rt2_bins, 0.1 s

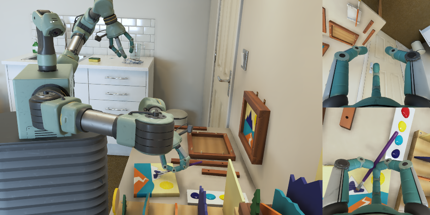R 471 -245 64, 43 -25 -87, -50 -87 0, 4, tips 0 -15 132, 7 4 131, -6 4 132. L 333 280 392, 40 8 -91, -70 67 -24, 47, tips 0 32 147, 27 -16 146, -27 -16 146. Base. Camera 166 -1123 593, 23 92 -31, 97 -23 4

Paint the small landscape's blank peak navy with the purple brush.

0 129 133 128 128 128 128 255 128 128 128 128 128 128 128 128 128 128 128 128 128 128 128 170 128 128 128 128 128 128 128 128 128 128 128 128
